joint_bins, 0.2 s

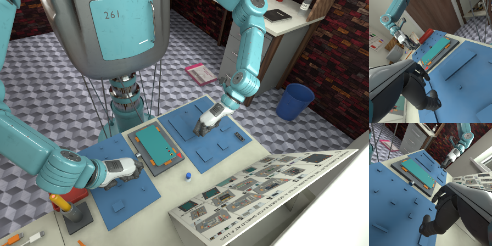R joints 49 40 -54 75 91 -65 -70, 489 -215 56, 0 0 -100, 9 100 0, 25, tips 16 19 106, 17 74 107, 7 44 74. L joints 70 34 -94 77 107 -43 -62, 478 106 51, 1 -1 -100, -1 100 -1, 18, tips 17 -24 107, 17 -70 107, 7 -43 74. Torso joints 320. Base. Camera 761 -257 641, -47 42 -77, 58 81 9

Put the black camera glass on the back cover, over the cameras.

128 128 128 127 128 128 127 66 128 128 128 128 128 128 128 128 128 123 132 137 107 143 115 99 38 128 124 128 128 130 128 128 128 128 129 128 128 128
